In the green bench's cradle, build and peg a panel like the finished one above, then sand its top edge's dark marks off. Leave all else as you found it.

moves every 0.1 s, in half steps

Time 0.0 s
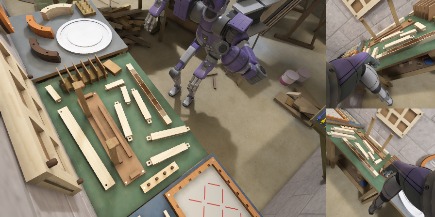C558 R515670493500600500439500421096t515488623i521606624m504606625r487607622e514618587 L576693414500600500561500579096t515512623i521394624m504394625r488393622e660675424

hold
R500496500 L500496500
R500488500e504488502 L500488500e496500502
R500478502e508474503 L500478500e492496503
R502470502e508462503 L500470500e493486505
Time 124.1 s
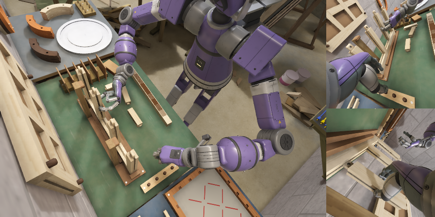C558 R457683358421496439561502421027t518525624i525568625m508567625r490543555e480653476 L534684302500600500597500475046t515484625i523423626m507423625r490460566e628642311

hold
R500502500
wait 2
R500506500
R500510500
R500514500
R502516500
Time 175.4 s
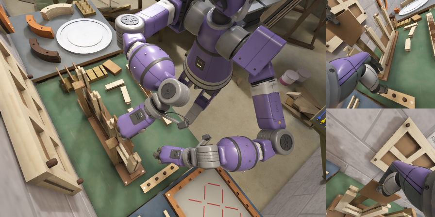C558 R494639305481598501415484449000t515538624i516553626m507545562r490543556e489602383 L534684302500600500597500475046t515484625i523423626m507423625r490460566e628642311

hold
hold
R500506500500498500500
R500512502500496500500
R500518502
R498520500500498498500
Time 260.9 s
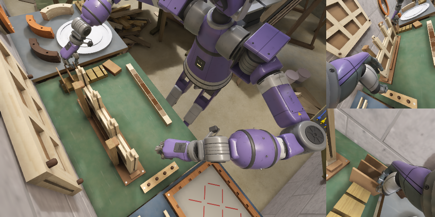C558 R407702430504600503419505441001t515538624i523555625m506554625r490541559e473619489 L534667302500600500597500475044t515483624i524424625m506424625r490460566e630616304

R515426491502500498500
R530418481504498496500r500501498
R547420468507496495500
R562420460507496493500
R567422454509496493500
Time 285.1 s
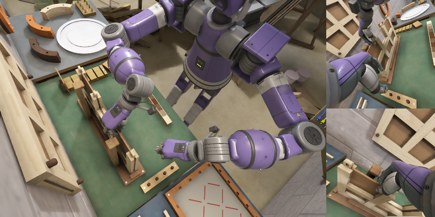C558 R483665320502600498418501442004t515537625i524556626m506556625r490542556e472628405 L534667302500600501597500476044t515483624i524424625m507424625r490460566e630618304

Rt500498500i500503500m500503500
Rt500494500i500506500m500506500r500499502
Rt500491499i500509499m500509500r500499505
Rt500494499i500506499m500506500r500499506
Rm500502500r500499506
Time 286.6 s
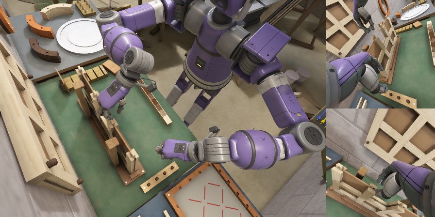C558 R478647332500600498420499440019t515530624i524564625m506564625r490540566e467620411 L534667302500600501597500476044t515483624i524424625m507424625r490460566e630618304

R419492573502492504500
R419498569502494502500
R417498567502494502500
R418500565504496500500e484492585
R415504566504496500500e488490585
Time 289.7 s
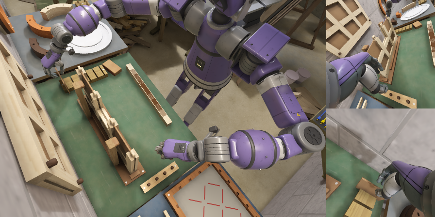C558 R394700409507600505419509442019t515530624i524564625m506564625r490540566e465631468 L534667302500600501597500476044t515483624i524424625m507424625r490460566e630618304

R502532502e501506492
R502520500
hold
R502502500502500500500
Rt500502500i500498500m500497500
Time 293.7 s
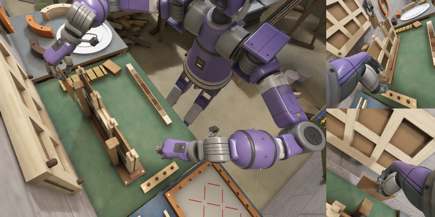C558 R432640360496599487422489438001t515538624i524554625m507554625r490542556e459619455 L534667302500600500597500476044t515483624i524424625m507424625r490460566e630618304

R572446436504496500500e493474429
R578452441506498499500
R585462446511502495500
R589472454513504491500
R582484463515506491500
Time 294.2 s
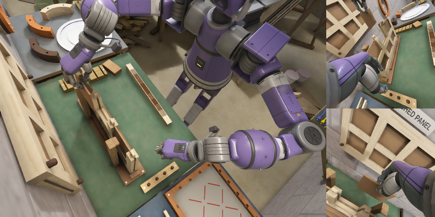C558 R454629346500600495421497439001t515538624i524554625m507554625r490542556e459612434 L534667302500600501597500476044t515483624i524424625m507424625r490460566e630618304

R569494472515506491500
R556502481511506493500
R545508486509504493500
R523506492
R506502499
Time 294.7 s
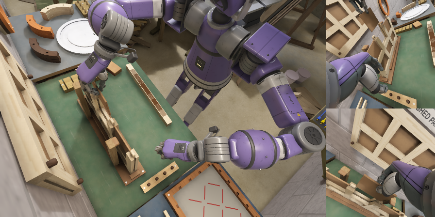C558 R466630342505600503419506442001t515538624i524554625m507554625r490542556e462610421 L534667302500600501597500476044t515483624i524424625m507424625r490460566e630618304

hold
hold
hold
R502512500497500506500e497500508
R504524502495498510500
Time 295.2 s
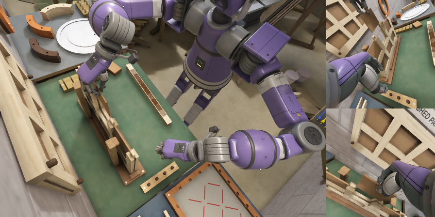C558 R466632342502600502419503442001t515538624i524554625m507554625r490542556e462610422 L534667302500600501597500476044t515483624i524424625m507424625r490460566e630618304

R502528504
R500524502498500502500
R500524500
R500522500
R500522500
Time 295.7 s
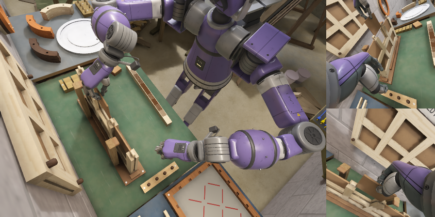C558 R466639342500600501419501441001t515538624i524554625m507554625r490542556e461614424 L534667302500600501597500476044t515483624i524424625m507424625r490460566e630618304

R500520500
R500520500
R500520500
R500514500
hold
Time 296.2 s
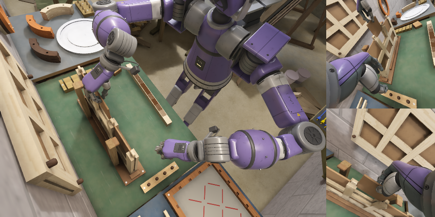C558 R466643342500600501419501441001t515538624i524554625m507554625r490542556e461617425 L534667302500600501597500476044t515483624i524424625m507424625r490460566e630618304

hold
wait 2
R500526500
R500552500
R500568500
R500568500e503528510
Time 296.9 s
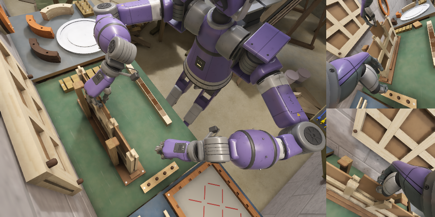C558 R466652342500600501419501441001t515538624i524554625m507554625r490542556e462622426 L534667302500600501597500476044t515483624i524424625m507424625r490460566e630618304

R500560500e501522508
R500548500
R500534500t502515495r500501499
R500524500
R500514500
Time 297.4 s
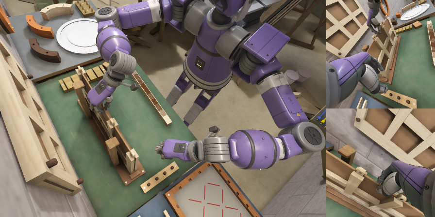C558 R466664342500600500419501441001t515538624i524554625m507554625r490543555e462627428 L534667302500600500597500476044t515483624i524424625m507424625r490460566e630618304

hold
hold
R500506502502500500500
hold
Rt502512496i499495498m499494497 L502500502
Rt500504499i500498499m500498499 L511500511500500498500
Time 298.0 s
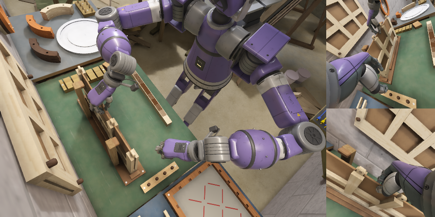C558 R466664342500600501419500441001t516538624i524554625m507554625r490543555e462627428 L535667303500600501597500476044t515483624i524424625m507424625r490460566e630618304

Rt500499500i500501500m500501500 L522502520
Rt500499500i500501500m500501500 L526500521
Rt500498500i500502500m500502500 L525498514
Rt500498500i500503500m500503500 L517498508
Rt500494500i500506500m500507500r500499502
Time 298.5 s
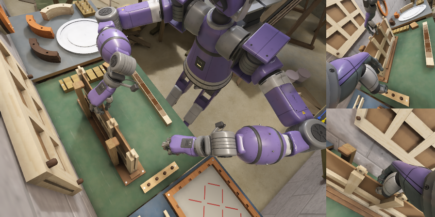C558 R466665343500600501419501441008t515535624i524557625m507557625r490543555e462627428 L540667306501600500597500476044t515483624i524424625m507424625r490460566e636617306

Rt500494500i500507500m500508500r500499505
Rr500498508
Rr500498507
Rr500499505
Rr500499503
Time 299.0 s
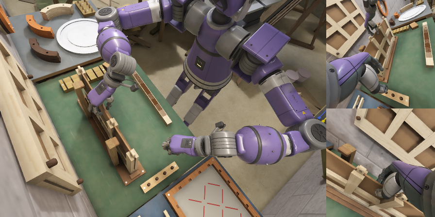C558 R466665343500600501419501441020t515530624i524564625m507564625r490540564e462627428 L540667306501600501597500476044t515483624i524424625m507424625r490460566e636617306

R500496500r500500502
R500482498
R502464500
R506452503
R509450507
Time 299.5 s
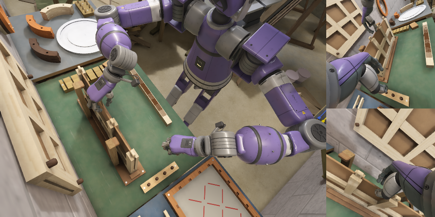C558 R467657343500600501419501441020t515529624i524564625m507564625r490540566e462625427 L540667306501600501597500476044t515483624i524424625m507424625r490460566e636617306

R513458509
R515470509
R509482507
hold
R500500500
hold
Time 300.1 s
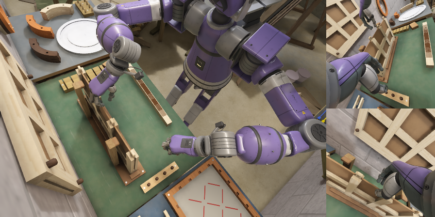C558 R469651345500600501419501441020t515529624i524564625m507564625r490540566e461622427 L540667306501600501597500476044t515483624i524424625m507424625r490460566e636617306

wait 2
B500499496
B499496484
B499493467
B498489450
B498487440
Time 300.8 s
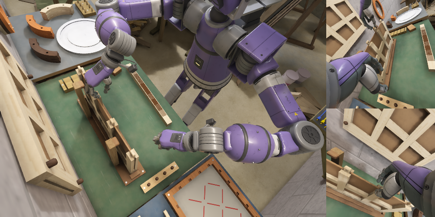C558 R462651356500600501414501449020t515529624i524564625m507564625r490540566e461622439 L529667312501600501594500467044t515483624i524424625m507424625r490460566e624617304

B498485433
B498485435
B498487440
L500500500500500502500 B498489450
B499492465
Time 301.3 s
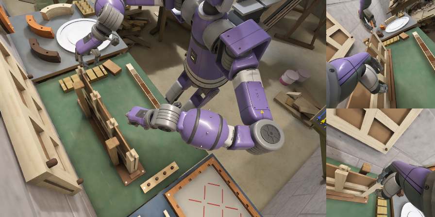C558 R446651391501600501405501470020t515529624i524564625m507564625r490540566e465622472 L502667333501600500584500446044t515483624i524424625m507424625r490460566e593617302

L502500498 B499496483
hold
L502500498500500500500
hold
hold
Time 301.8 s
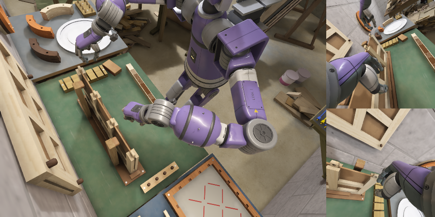C558 R445651395500600501404501472020t515529624i524564625m507564625r490540566e466622476 L499667335500600500583500444044t515483624i524424625m507424625r490460566e589617303

hold
hold
hold
R503520514500494500500 L490510523500488498500t500502500i500498500m500498500
R505542531500488500500 L478522546501476494500
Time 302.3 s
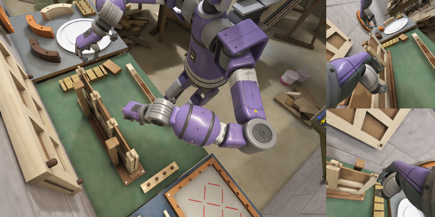C558 R446653396500600501404501471020t515529624i524564625m507564625r490540566e466623477 L498668337501600500585499447044t515483624i524423625m507423625r490460566e588617303

R506560547500484500500 L472528562501468492500
R507570553498480500500 L472528566501466490500
R509576555498478500500 L475528570501466488500
R509574553500476500500 L481528573501466488500
R509574553500478500500 L487528579501466488500
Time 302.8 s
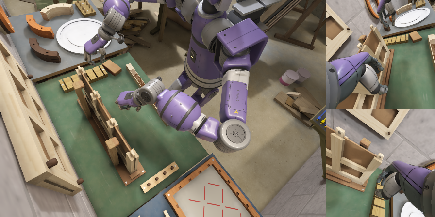C558 R448671410500600501412500453020t515529624i524564625m507565625r490540566e473630497 L492676356511599503596490475047t515484624i524422625m507422625r490460566e572624305

R509568551498480500500e534502565 L492526582501466486500e421528525
R508558543498484500500 L498528588501466486500e417530532
R505540531500488500500 L504530591501466486500e418534540
R502520516 L513534592501466486500
R502508504500498500500 L519536594499468486500
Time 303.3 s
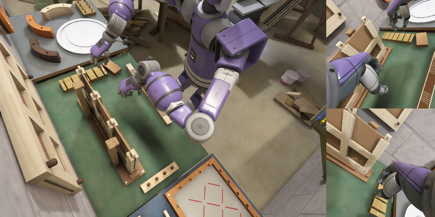C558 R449684420500600500419500442020t515529624i524564625m507565625r490540566e480630509 L492684380522597509597478506047t515484624i524422625m507422625r490460566e550633314

L524540591499468488500
L530546589497466490500
L537556582496466496500
L542564570494466499500e473562570
L545574554491468505500e490560563
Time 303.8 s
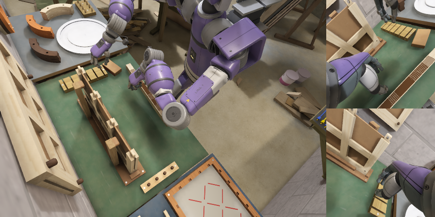C558 R449685420500600500419500442020t515529624i524564625m507565625r490540566e480630509 L501697402525596513589472536048t515485624i524422625m507422625r490460566e537649333

L544578540491470507500e505560557
R500500500 L538568526493474507500
L527552515493482505500
L512530505496490504500
hold
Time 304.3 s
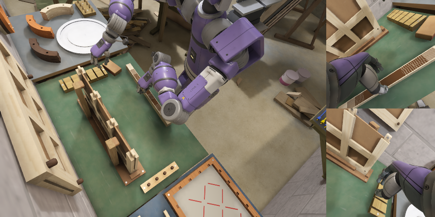C558 R449684420500600500419500442020t515529624i524564625m507565625r490540566e480630509 L509713409517598511581480555048t515485624i524422625m507422625r490460566e539660344

hold
hold
L506524501
L510546503500500498500
L510552505e511514507
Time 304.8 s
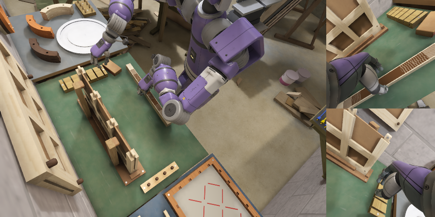C558 R449684420500600500419500442020t515529624i524564625m507565625r490540566e480630509 L510718409517598511581479555048t515485624i524422625m507422625r490460566e541662344

L507544507e507510507
L506526505
L502510500
L500500500
Lt500497500i500503500m500503500
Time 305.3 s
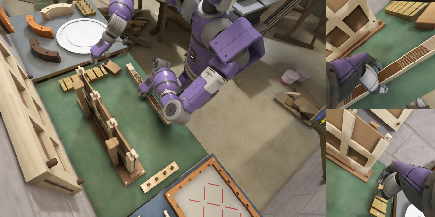C558 R449684420500600500419500442020t515529624i524564625m507565625r490540566e480630509 L511724410518598511581479555047t515484624i524422625m507422625r490460566e542664345

Lt500495500i500505500m500505500
Lt500495500i500505500m500505500
Lt500496500i500505500m500505500
Lt500496500i500505500m500505500
Li500505500m500505500
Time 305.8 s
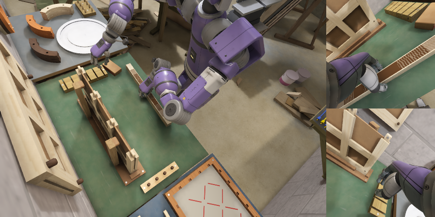C558 R449684420500600500419500442020t515529624i524564625m507565625r490540566e480630509 L511724410518598512581479555033t515478624i524430625m506429625r490460566e542664345

Lt500496500i500505500m500505500
Lt500496500i500505500m500506500
Lt500492498i499504499m500504498
Lt502474492i498512496m499511495r500500498
Lt505458482i497519493m499518491r500500497
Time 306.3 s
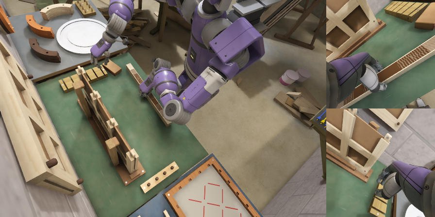C558 R449684420500600500419500442020t515529624i524564625m507565625r490540566e480630509 L511724410518598512581479555027t515475624i524433625m506433625r490460565e542664345

Lt506456479i497522492m499521490
Lt506456479i497523491m499522489r500500497
Li497524491r500500497
Lm498523489
Lr500500497
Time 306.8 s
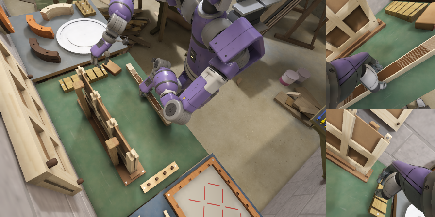C558 R449684420500600500419500442020t515529624i524564625m507565625r490540566e480630509 L511724410517598512581479555026t515474624i523433625m506433625r490460561e542664345

hold
L500498500m499523490r500499497
L500482500
L498464500
L498458500t505457479r500499499
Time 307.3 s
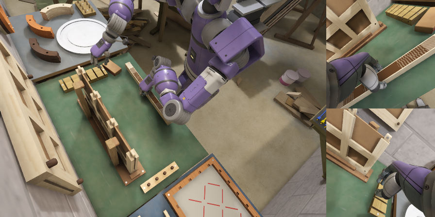C558 R449684420500600500419500442020t515529624i524564625m507565625r490540566e480630509 L511719410517598512581479555026t515474624i523433625m506433625r490459557e541663345

L500462500
L500476500
Lm499523489r499499499
hold
hold
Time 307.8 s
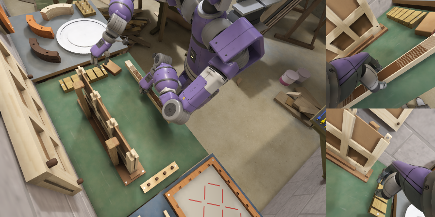C558 R449684420500600500419500442020t515529624i524564625m507565625r490540566e480630509 L511715410517598512581479555026t515474624i523433625m505433625r489457556e540662344

L498482476504502496500e503480470
L497466449509504491500e512464439
L495454427513506487500e528450418
L494448415515508485500e541442409
L492444411513508487500e546436414
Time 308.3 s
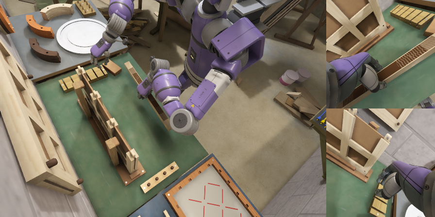C558 R449684420500600500419500442020t515529624i524564625m507565625r490540566e480630509 L510705393528594520581466548026t515474624i523433625m504433625r489457556e546652328

L492444411513506487500e549434422
L488440413511504489500e550434434
L486438416509502493500e547438446
L484434418e542440456
L483430424t504457480
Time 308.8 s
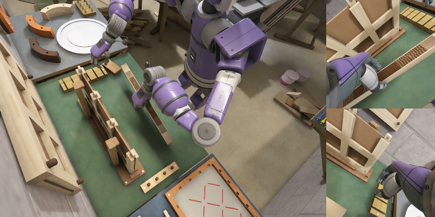C558 R449685420500600500419500442020t515529624i524564625m507565625r490540566e480630509 L507688371534590527580457543026t515474624i523433625m504433625r489457556e559635311

L476424431498498504500
L470420437493496507500
L465418444491492511500
L458416452489492513500
L450416459487492515500
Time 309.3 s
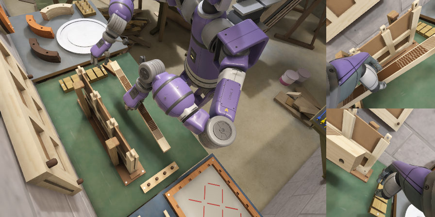C558 R449684420500600500419500442020t515529624i524564625m507565625r490540566e480630509 L498666355524595521581468550026t514474624i523433625m504433625r489457556e563623307

L443420465485492515500e470460503
L437426468487494513500e463462507
L429430469489496511500e457466512
L424438473491498507500e450472517
L422446475491498505500e450474521
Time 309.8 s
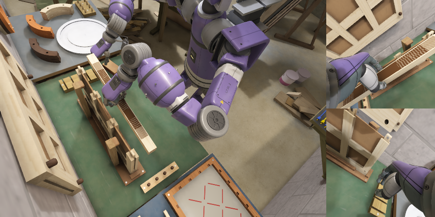C558 R449684420500600500419500442020t515529624i524564625m507565625r490540566e480630509 L479648347515598512581481556026t514474624i523433625m504433625r489457556e552614309

L432464478494498503500e456480522
L441480482496500502500e464486519
L457508488
L471522491498500502500
L486518495498500502500
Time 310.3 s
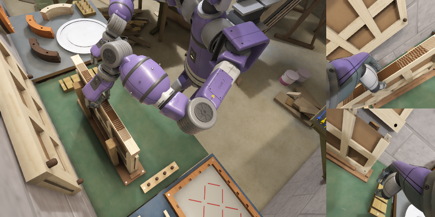C558 R449684420500600500419500442020t515529624i524564625m507565625r490540566e480630509 L466647343514599510581483557026t514474624i523433625m504433625r489457556e543612314

L496506500
hold
hold
hold
L500506500
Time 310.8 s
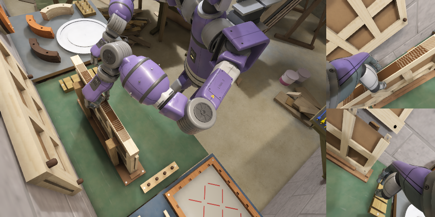C558 R449684420500600500419500442020t515529624i524564625m507565625r490540566e480630509 L466648343513599509581484557026t514474624i523433625m504433625r489457556e543613314

L502514502500500502500
L502518502
L502516502500500502500
hold
Lt504458480
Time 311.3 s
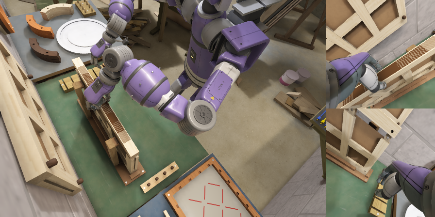C558 R449684420500600500419500442020t515529624i524564625m507565625r490540566e480630509 L466651343512599509581485557026t514474624i523433625m504433625r489457556e544615314

hold
hold
hold
L500502498
L500506498
L500508498
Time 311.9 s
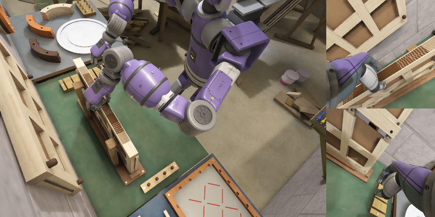C558 R449684420500600500419500442020t515529624i524564625m507565625r490540566e480630509 L466652343512599509581485557026t513474624i523433625m504433625r489457556e544615313

L500508500
L500508500500498498500
hold
R498500500
hold
hold
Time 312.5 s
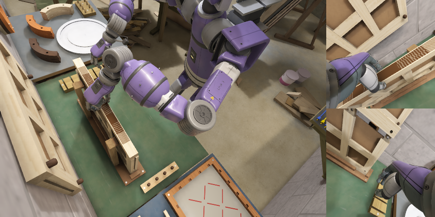C558 R449684420500600500419500442020t515529624i524564625m507565625r490540566e480630509 L466652343512599509581485557026t513474624i523433625m504433625r489457556e544615314

R501474488498498502500t500494500i500507500m500506500
R502446476498496504500t500488500i500512500m500512500
R503422468497492508500t500488500i500512500m500512500
R503410466495490510500
R501404468495492512500
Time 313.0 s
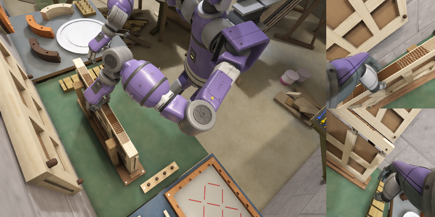C558 R450669414494600497422494438044t515518624i524576625m507577625r490540566e477627506 L466652343512599509581485557026t513474624i523433625m504433625r489457556e544615314

R499404468495498512500e478468474
R493404463493506509500
R488410457493510507500
R481426442493512505500
R477440426493510505500
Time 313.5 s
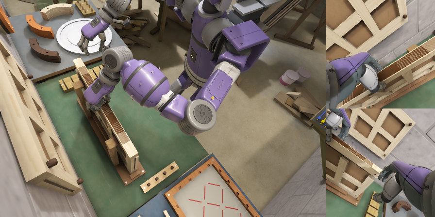C558 R447645402486599492420484442046t515517624i524577625m507577625r490540566e470620494 L466652343512599509580485557026t513474624i523433625m504433625r489457556e544615314

R474462413494506503500
R474486411496502504500
R480510430
R488522455498498502500e495506465
R494518477
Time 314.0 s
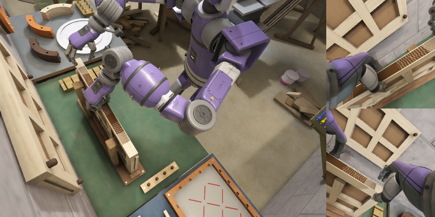C558 R442642383484598489419481445046t515517624i524577625m507577625r490540566e466620475 L466652343512599509581485557026t513474624i523433625m504433625r489457556e544615314

hold
hold
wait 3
R498502500
hold
hold
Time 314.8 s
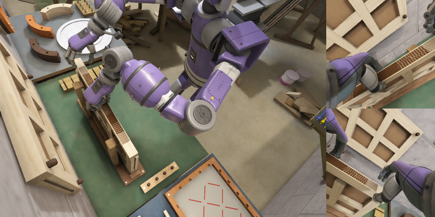C558 R441643382483598489419480444046t515517624i524577625m507577625r490540566e465620475 L466652343512599509581485557026t513474624i523433625m504433625r489457556e544615314

R498500500
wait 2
R496518496
R495534493
R495540493
R494534495
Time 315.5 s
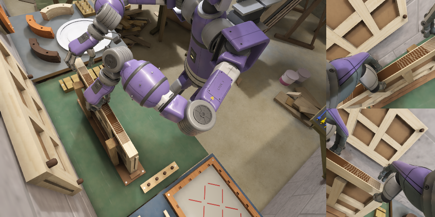C558 R441649381484598489419480444046t515517624i524577625m507577625r490540566e466623474 L466652343512599509581485557026t513474624i523433625m504433625r489457556e544615314

R496522498
R498510498498500500500
hold
Rt500504500i500498500m500498500
Rt500506500i500496500m500495500
